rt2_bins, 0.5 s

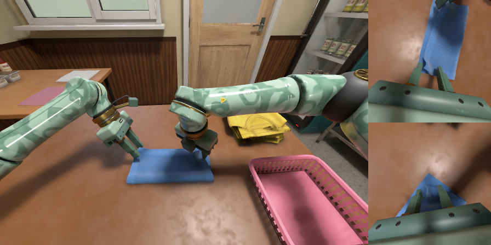R 542 -84 30, 18 -18 -97, -70 -72 1, 39. L 562 115 38, -20 -46 -87, -98 6 20, 36. Base. Head -6 40. Camera 266 -8 390, 76 -8 -64, -10 -99 0

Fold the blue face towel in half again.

0 130 128 148 128 129 128 154 139 144 151 128 128 128 153 128 128 128 128 128
